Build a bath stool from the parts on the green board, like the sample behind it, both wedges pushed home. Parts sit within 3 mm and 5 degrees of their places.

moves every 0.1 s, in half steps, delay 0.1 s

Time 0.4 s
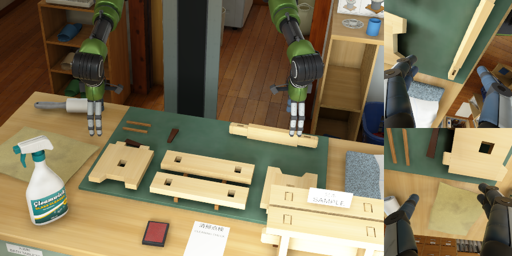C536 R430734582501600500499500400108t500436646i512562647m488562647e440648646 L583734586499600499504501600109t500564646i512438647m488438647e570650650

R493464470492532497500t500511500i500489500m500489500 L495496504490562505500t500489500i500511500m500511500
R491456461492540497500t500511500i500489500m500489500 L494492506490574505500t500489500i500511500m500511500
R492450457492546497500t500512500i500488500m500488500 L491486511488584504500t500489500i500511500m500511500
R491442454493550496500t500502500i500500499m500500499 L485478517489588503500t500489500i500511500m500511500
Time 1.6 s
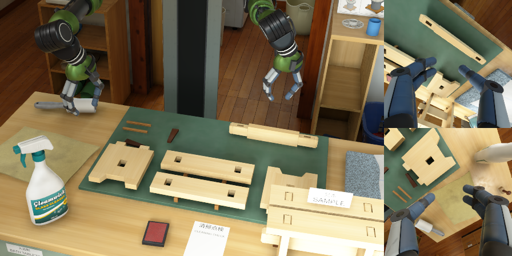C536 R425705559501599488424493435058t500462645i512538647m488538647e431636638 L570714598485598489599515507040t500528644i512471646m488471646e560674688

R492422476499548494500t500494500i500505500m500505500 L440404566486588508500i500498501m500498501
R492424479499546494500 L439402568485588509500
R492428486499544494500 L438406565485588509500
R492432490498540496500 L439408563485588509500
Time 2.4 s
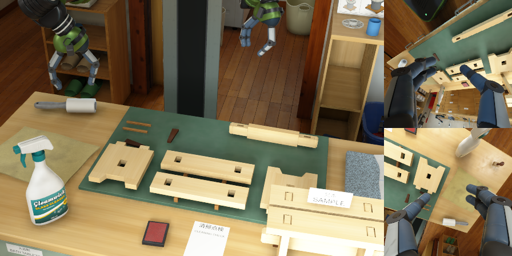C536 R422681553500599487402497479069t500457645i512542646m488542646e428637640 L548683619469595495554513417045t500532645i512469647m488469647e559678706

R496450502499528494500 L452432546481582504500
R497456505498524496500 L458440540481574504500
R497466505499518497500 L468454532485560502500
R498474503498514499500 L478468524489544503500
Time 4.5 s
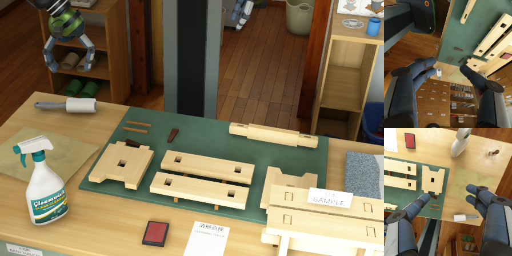C536 R421672554501599486400500498069t500457645i512542646m488542646e428639642 L539670627466594500499500400045t500532645i512469647m488469647e561678706

B509537478
B513548472
B515556468
B517562464
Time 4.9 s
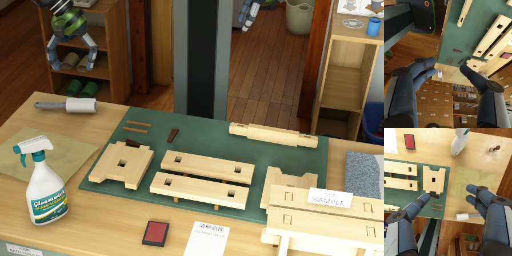C536 R425672556500599486400500505069t500457645i512542646m488542646e440639643 L547670621466594502493500400045t500532645i512469647m488469647e577678697

L502500501 B518564462
B518564462
B517561464
B515557467
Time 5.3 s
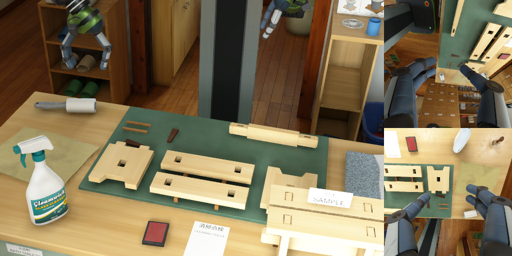C536 R434672557498599486401500515069t500457645i512542646m488542646e456639643 L562671609466594506482500402045t500532645i512469647m488469647e598678682

B513549471
B510540476
B507528483
B504516490
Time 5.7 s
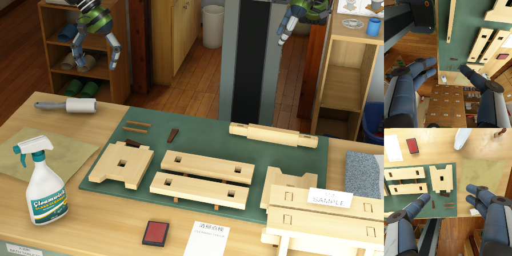C536 R440671558497599486403500523069t500457645i512542646m488542646e467639643 L572671600466594509474500403045t500532645i512469647m488469647e611678672

hold
R490500508
hold
hold
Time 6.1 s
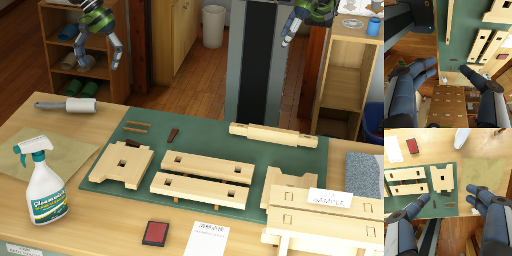C536 R439672559497599486403500524069t500457645i512542646m488542646e467639643 L571670599467594509473500404045t500532645i512469647m488469647e612678671

hold
hold
hold
hold
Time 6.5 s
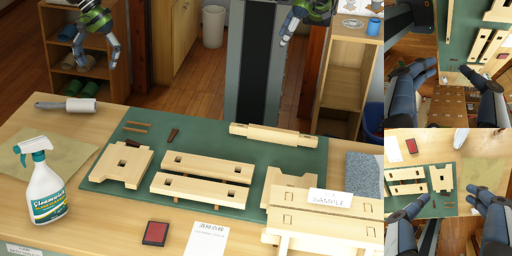C536 R439672559497599486403500524069t500457645i512542646m488542646e468639643 L572671599467594509473500404045t500532645i512469647m488469647e612678671

hold
hold
R501500503 L501500503
R503506502e499504497 L502506501e499508497
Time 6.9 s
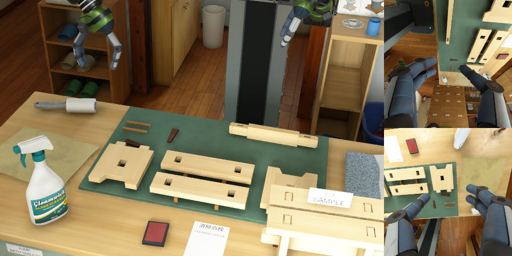C536 R439672559497599486403500524069t500457645i512542646m488542646e468639643 L571670599467594509473500404045t500532645i512469647m488469647e612678671

R504514500e499514497 L504516500e499518497
R503526502e499526497 L503528502e498530496
R503536502e499536497 L503538502e498540496
R501546503e499544497 L501548503e499548497
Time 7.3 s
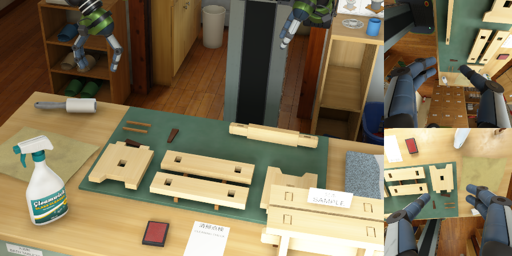C536 R439675559497599486403500524069t500457645i512542646m488542646e468643643 L572674599467594509473500404045t500532645i512469647m488469647e612682671

R501556503e499550497 L501556503e500552500
R501564503e500554500 L501566503e503554507
R502560504e501552498 L502562501e502554504
R503554502e501550498 L503556502e500552500
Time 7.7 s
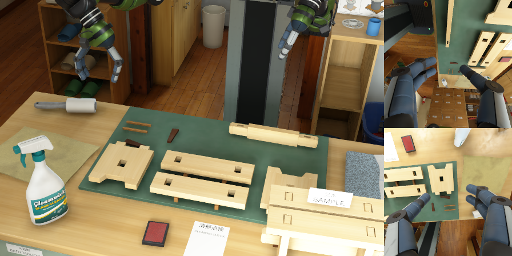C536 R439685559497599486403500524069t500457645i512542646m488542646e468653643 L571684599467594509473500404045t500532645i512469647m488469647e612692672

R503550502e499548497 L503550502e499552497
R503550502e499548497 L503550502e499552497
R502552504e499550497 L501552503e498552499
R502550504e499550497 L501552503e499552497
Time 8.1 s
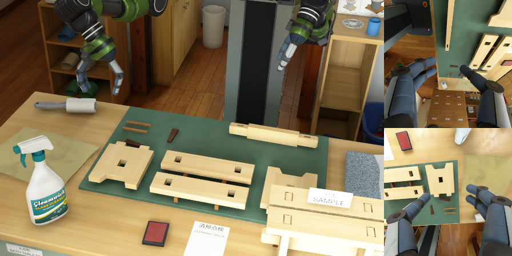C536 R439694559497599486403500524069t500457645i512542646m488542646e468661643 L572693599467594509473500404045t500532645i512469647m488469647e612700672

R501552503e499550497 L501552503e499552497
R502550501e499548497 L502550501e498552496
R502548501e499548497 L502550501e499552494
R503550502e499550497 L502552501e499552497
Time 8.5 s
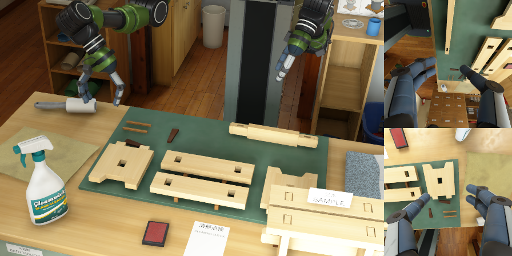C536 R439703559497599486403500524069t500457645i512542646m488542646e468670643 L571702599467594509473500404045t500532645i512469647m488469647e612709672

R503550502e499550497 L503552502e499552497
R502550504e499550497 L503550502e499552497
R501550503e499548497 L502550501e499552497
R501548503e499548497 L501550503e498552496
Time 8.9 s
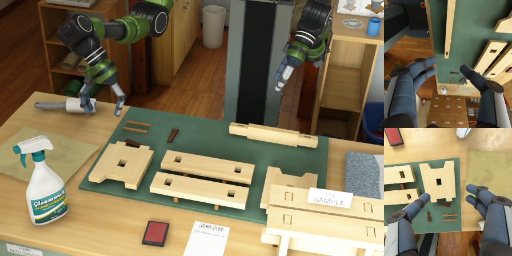C536 R439712559497599486403500524069t500457645i512542646m488542646e468679643 L572711599467594509473500404045t500532645i512469647m488469647e612718672

R502550501e499548497 L501552503e499552497
R502550501e499550497 L501552503e499552497
R503552502e499550497 L502552501e499552497
R503550502e499550497 L502552501e499552497
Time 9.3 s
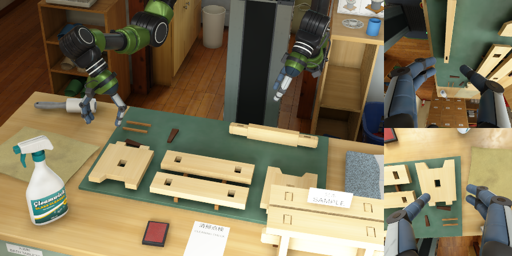C536 R439721559497599486403500524069t500457645i512542646m488542646e468688643 L571720599467594509473500404045t500532645i512469647m488469647e612727672

R502550504e499550497 L502550501e499552497
R501550503e499548497 L503550502e499552497
R501548503e499548497 L503550502e499552497
R502550501e499548497 L502550501e499552497
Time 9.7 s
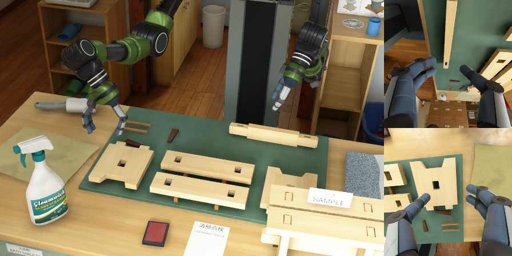C536 R439730559497599486403500524069t500457645i512542646m488542646e468697643 L571729599467594509473500404045t500532645i512469647m488469647e612736672

R502546501e499548497 L501550503e498552496
R502548501e499548497 L501548503e499552494
R502542501e499548497 L502544501e498552492
R502536504e498544496 L502536501e497548486
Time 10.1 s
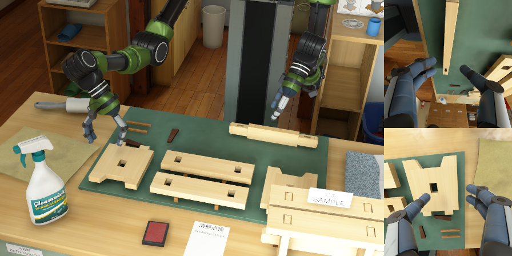C536 R439738559497599486403500524069t500457645i512542646m488542646e468706643 L571737599467594509473500404045t500532645i512469647m488469647e612745672

R503526502e498534496 L502528501e497538489
Le497522493
R502506501
L502502501
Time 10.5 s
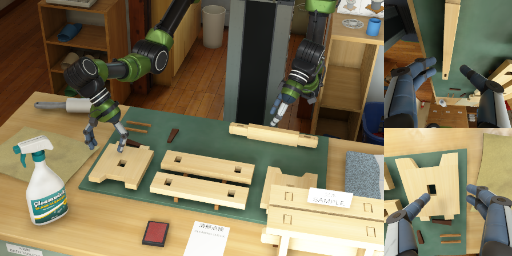C536 R439743559497599486403500524069t500457645i512542646m488542646e468710642 L571742599467594509473500404045t500532645i512469647m488469647e612750670

R501500503
hold
hold
R502506501 L503508502t500496500i500504500m500504500
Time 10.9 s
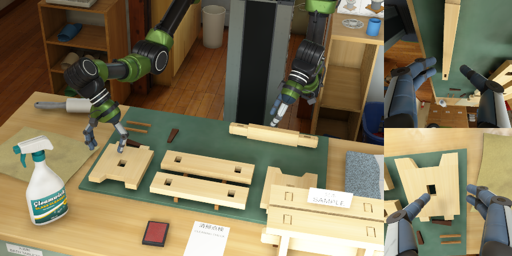C536 R439743559497599486403500524069t500457645i512542646m488542646e467710642 L571742599467594509473500404045t500532645i512469647m488469647e612750671

R503514502 L502516504i500505500m500505500
R504530505 L504530505t500496500
R506542506 L504542505t500494499i500505499m500505499
R506548506 L505548503t500498500i500501500m500501500
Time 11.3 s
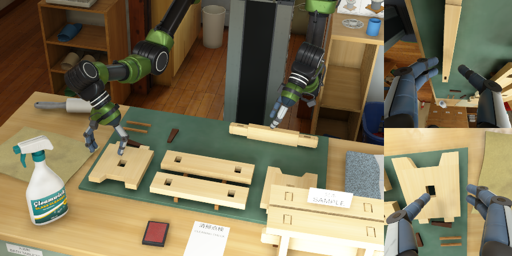C536 R439747560497599486403500524069t500457645i512542646m488542646e468712643 L572746600467594509473500404035t500527645i512474646m488474646e613750674

R505548503 L505548503t500494499i500505499m500505499
R503540502 L503542502t500501501i500499501m500499501
R503536502 L503536502
R501526503 L502526501t500503501
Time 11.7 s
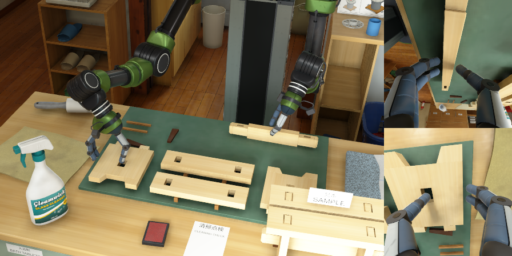C536 R440755560497599486403500524069t500457645i512542646m488542646e469714645 L572754600467594509473500404032t500525645i512476647m488475647e615750680

R501516503 L502518501i500499500m500499500
R501508503
hold
hold
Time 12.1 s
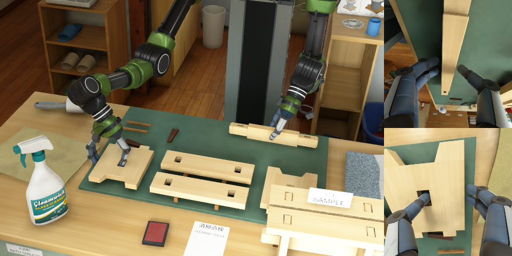C536 R440757560497599486403500524069t500457645i512542646m488542646e469714645 L572756600467594509473500404034t500526646i512475647m488475647e615750682

Rt500504500i500496500m500496500 Lt500496500i500504500m500505500
Rt500505500i500495500m500495500 Lt500495500i500505500
Rt500505500i500495500m500495500 Lt500495500i500505500m500505500
Rt500500501i500495500m500495500 Lt500495500i500505500m500505500
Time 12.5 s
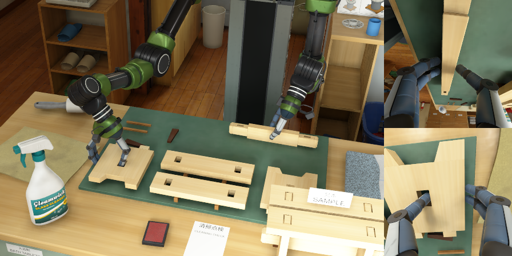C536 R440757560497599486403500524062t500460645i512539647m488539647e469714645 L572756600467594509473500404026t500522646i512479647m488479647e615750682

Rt500501500i500499500m500499500 Lt500495500i500505500m500505500
Rt500512498i500492499m500492499 Lt500495500i500505500m500505500
Rt500524494i500484497m500484497 Lt500499500i500505500m500502500
Rt500531491i500477495m500477495 L502500501t500494497i500505498m500505498
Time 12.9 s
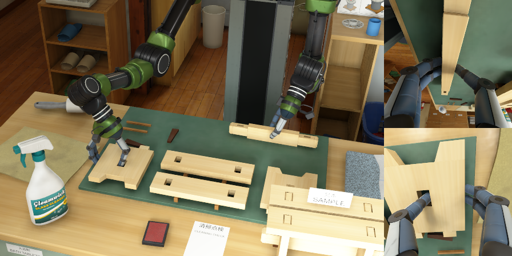C536 R440757560497599486403500524058t500462645i512538646m488537646e469714645 L572756600467594509473500404019t500519646i512482647m488482647e615750682

R502496501 Lt500483493i500512495m500513495
Rt500530492i500475495m500475495 Lt500474487i500520491m500520491
Rt500529492 Lt500473486i500521491m500522491
Li500522490m500522490
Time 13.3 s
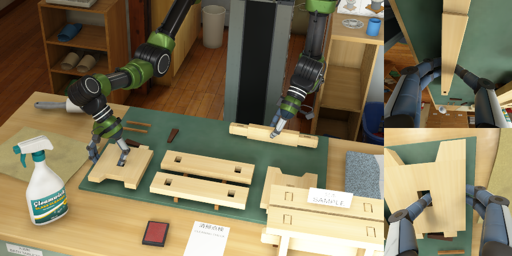C536 R440757560497599486403500524057t500463645i512537646m488537646e469714645 L572756600467594509473500404016t500516644i512483646m488483646e615750682

hold
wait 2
R503492502 L502496501
R505486503499498502500 L502492501
R516470508491492506500 L502486501
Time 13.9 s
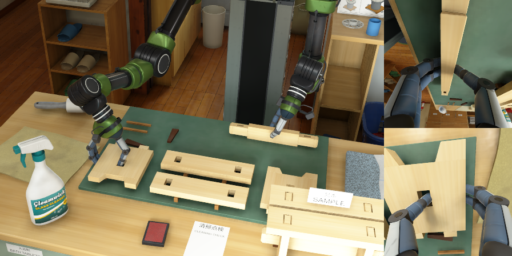C536 R440757560496599486403500524057t500463645i512537646m488537646e469714645 L572756600467594509473500404015t500516644i512483646m488483646e615750681

R528454513481486512500 L501482498
R545438519466476516500 L500480496
R557426526455466523500 L501480491
R566422530446458530500 L499482490
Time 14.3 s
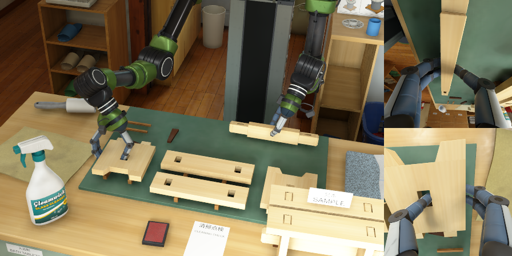C536 R444750561491596473401495515057t500463645i512537646m488537646e475724651 L572753599467594509473500404015t500516644i512483646m488483646e614750679

R570422532440456535500 L500484488500498500500
R566426530438454539500 L499486490
R563428528437454541500 L499488490
R558430525437454543500 L498488492
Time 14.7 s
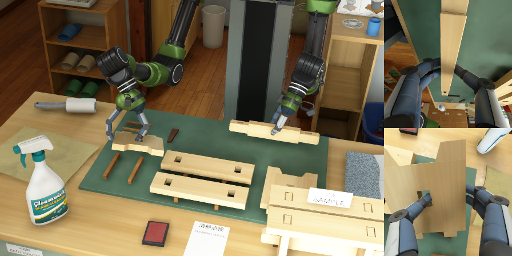C536 R455736565484577439403476494057t500463645i512537646m488537646e483736664 L572751597467594509474500403015t500516644i512483646m488483646e613750675

R559432523437454543500 L498488492
R559432523439456544500 L500488493
R559432523440456547500 L500488493
R560434526440456550500 L500490493
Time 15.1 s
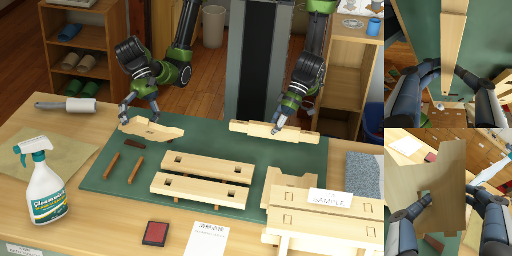C536 R465724569489546412416448484057t500463645i512537646m488537646e490743676 L572749595467594509474500403015t500516644i512483646m488483646e613750672

R560438528441456553500 L500490493t500475488m500523490
R561442531443458554500 L500492493
R562446532444460555500 L500490493
R563452535445460558500 L500490493
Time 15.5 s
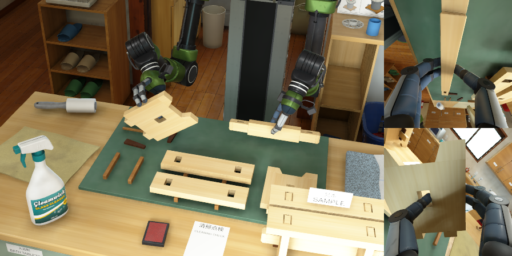C536 R475713573504511401440421488057t500463645i512537646m488537646e496747686 L571748594467594509474500403015t500516644i512483646m488483646e612750670

R566458537445460558500 L500490493
R567466540446462560500 L500490493
R568476543447464561500 L500490493
R567486544448464564500 L500490493
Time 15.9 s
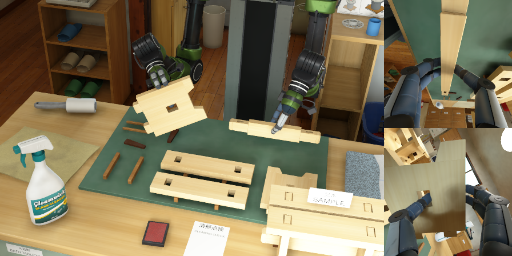C536 R487706579527485405471404507057t500463645i512537646m488537646e501749695 L571746592467594509474500403015t500516644i512483646m488483646e611749668

R566496546450466565500 L499490494
R565506548449466567500 L499490494
R565516548450468568500 L499490494
R563530547450468568500 L500490493
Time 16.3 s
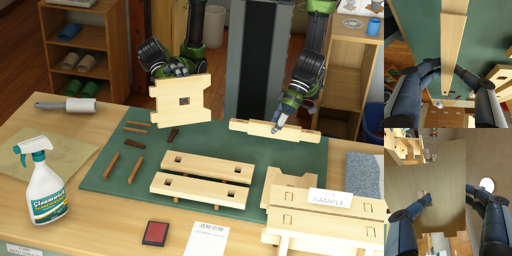C536 R498705587554474420504406534057t500463645i512537646m488537646e505750702 L571745591467594509474500403015t500516644i512483646m488483646e611749666

R561538545450468568500 L500490493
R558550543450468568500 L500490493500498500500
R557558545450468568500 L500490493
R555570544450468568500 L500490493
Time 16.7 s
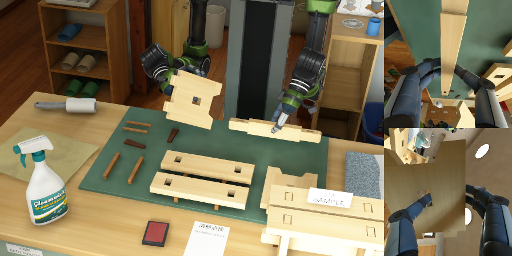C536 R509712595577479440529427562057t500463645i512537646m488537646e508750708 L571744589467594509475500403015t500516644i512483646m488483646e610748663

R553578543449468567500 L498490492
R552584542448468564500 L498488492
R551588539447468561500 L498488492
R548582537449470555500 L500488493
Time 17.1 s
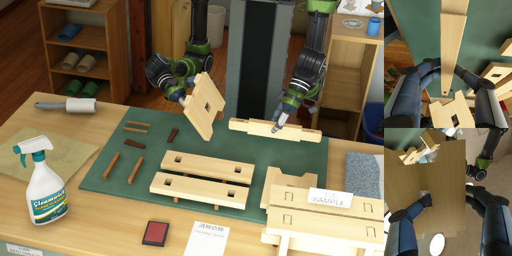C536 R518726602591496459536463585057t500463645i512537646m488537646e511750713 L570742587467594509475500403015t500516644i512483646m488483646e610748661

R543574534454472547500 L499490494
R532556527463478536500 L500492496
R523540519473484523500 L499494497t500476488i500523489
R514520511484490514500
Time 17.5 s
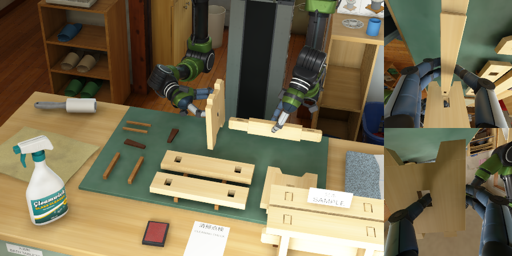C536 R525739608596512473528495596057t500463645i512537646m488537646e512750716 L570741586467594509475500403015t500516644i512483646m488483646e609747659

hold
hold
hold
R499504502
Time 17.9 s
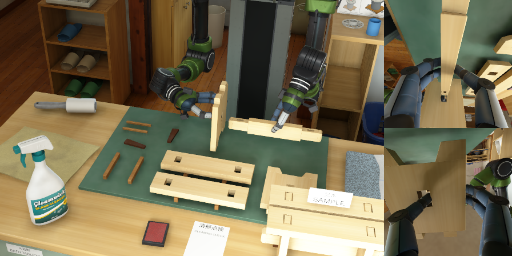C536 R526741608596515476525500597057t500463645i512537646m488537646e512750717 L570741586467594509475500403015t500516644i512483646m488483646e609747659

R499508502498498499500
R500514500
R500516500
R500514500
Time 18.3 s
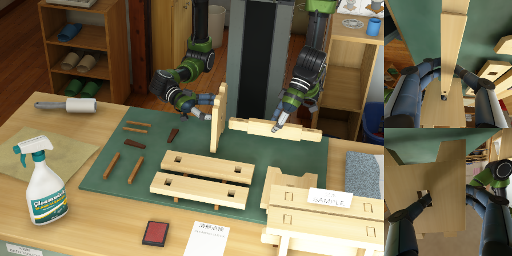C536 R526743608596514476524500597057t500463645i512537646m488537646e512750716 L570741586467594509475500403015t500516644i512483646m488483646e609747659

R500512500500498500500t500522495i500481496m500481496
Rt500508499i500493499m500493499
Rt500499500i500501500m500501500
R501500503t500498500i500502500m500502500
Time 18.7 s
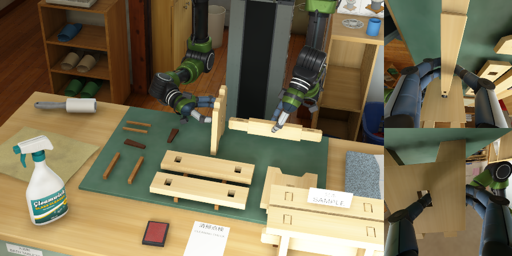C536 R526744608596514477523500597061t500461645i512539646m488539647e511750716 L570741586467594509475500403015t500516644i512483646m488483646e609747659

Rt500497500i500503500m500503500
Rt500496500i500504500m500504500
Ri500503500m500503500
hold
Lt500476489m500523489
R496498502t500499501
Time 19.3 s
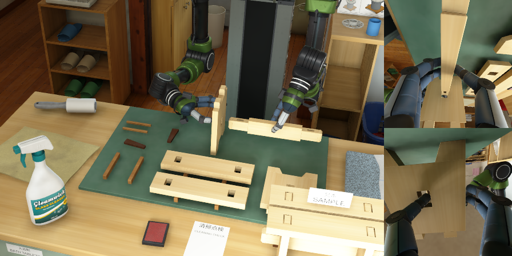C536 R526744608596514477523500597068t500458645i512543646m488542646e512750716 L570741586467594509475500403015t500516644i512483646m488483646e609747659

R491498504
R481498507
R473498509
R469500504499500502500
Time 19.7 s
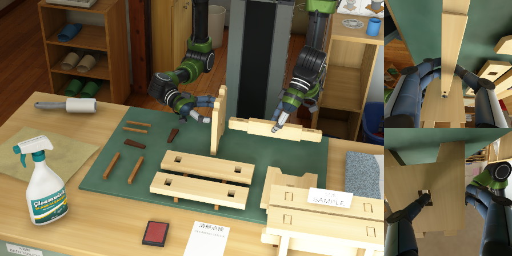C536 R524744609596514477523500597069t500457646i512543646m488543646e512750715 L570741586467594509475500403015t500516644i512484646m488484646e609747659

R467500496500500504500t500504500i500496500m500496500
R469500478503498511500t500507500i500494500m500494500
R472500461505496515500t500508499i500494500m500494500
R482502453504496517500t500502500i500497500m500497500
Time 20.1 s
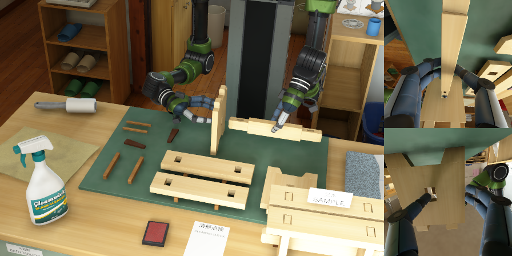C536 R519745607596517478523501597061t500461646i512539646m488539646e509750710 L570741586467594509475500403015t500516644i512484646m488484646e609747659

R493502455505496515500t500504500i500495500m500495500
R500500469503498511500i500495500m500495500
R505498484t500505500i500497500m500497500
R506498494t500516496i500489498m500489498
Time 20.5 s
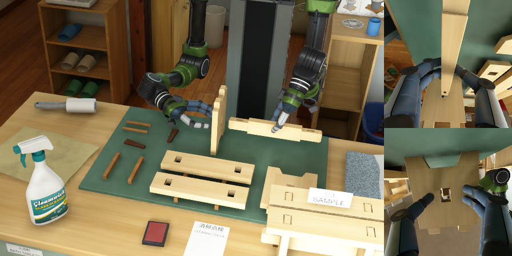C536 R517745600595525480520500598051t500466645i512534647m488534647e506750703 L570741586467594509475500403015t500516644i512484646m488484646e609747659

Rt500504499i500496499m500496499
Rt500497501i500500501m500500501
Ri500504501m500504501
hold
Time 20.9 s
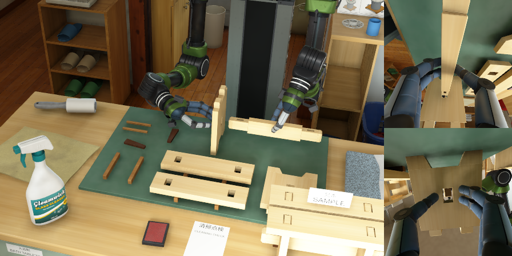C536 R518745599595526480520500598043t500470645i512530646m488530646e506750703 L570741586467594509475500403015t500516644i512484646m488484646e609747659

hold
L495498504
R503500502 L487498506501500498500
R504500500 L476500508503500499500
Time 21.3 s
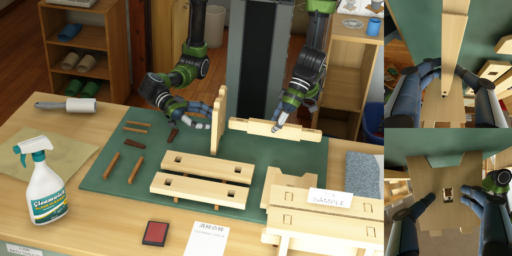C536 R518745599595526480521500598047t500467646i512532646m488532647e506750703 L569741586467594509475500403015t500516644i512484646m488484646e609747659

R507500500 L470500510506500499500
L470500510
L472498511
L475498510
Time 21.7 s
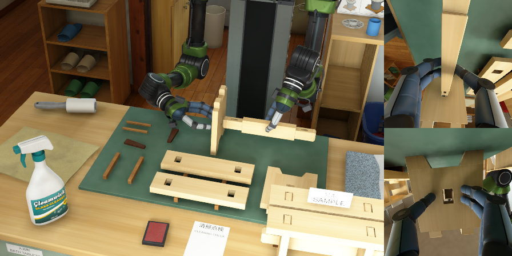C536 R519745599595526480520500598047t500467646i512532646m488532647e506750703 L564741587468594511475503403015t500516644i512484646m488484646e607747658

L475498510
L474498507
L471498508
L468498510
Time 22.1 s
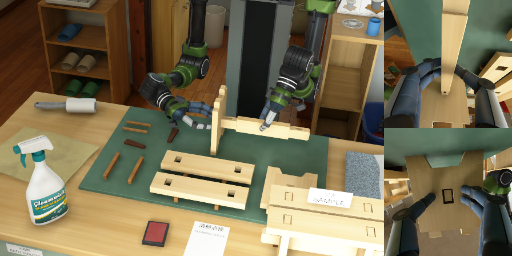C536 R519745599595526480520500598047t500467646i512532646m488532647e506750703 L560741589468594511475503403015t500516644i512484646m488484646e606747658

L465498511
L461498513
L462498512
L466498512
